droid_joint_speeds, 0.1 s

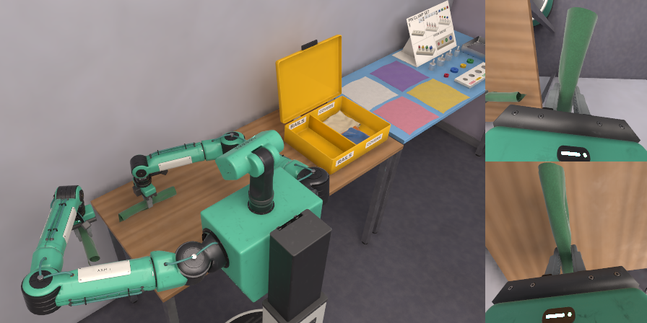R joints 82 -4 -91 64 83 -87 -22, 629 131 93, 1 -1 -100, -100 1 -1, 21. L joints 113 71 -113 108 97 -86 26, 531 427 204, 1 -1 -100, 15 99 -1, 26. Torso joints 623. Base. Camera -663 620 1519, 59 -45 -67, -62 -79 -1

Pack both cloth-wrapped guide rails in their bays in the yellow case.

[0.07, 0.28, 0.07, 0.46, 0.03, -0.12, 0.60, 0.90, -0.02, -0.04, 0.02, 0.03, 0.03, 0.00, 0.15, 0.85, -0.001, 0.000, 0.000, 0.00]
